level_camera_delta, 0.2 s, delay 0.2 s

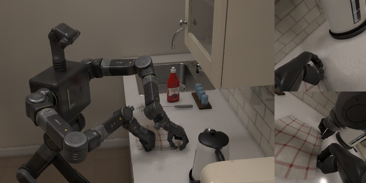R 10 949 1288, 2 100 5, 98 -1 -18, 0, tips 15 39 124, 24 51 126, 6 44 124, -10 43 56, -22 42 51. L 150 952 1291, 2 100 -5, -100 3 8, 10, tips 17 -42 118, 22 -66 123, 6 -67 122, -10 -40 63, -21 -39 56. Base. Camera 1875, -2 45 90, 100 4 0

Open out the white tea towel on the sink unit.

R500500500t505535481i494480491m498486490r500500500l501499501 L507500500500500500500t499504504i500505500m500504502r500500495l500500497 B500500500
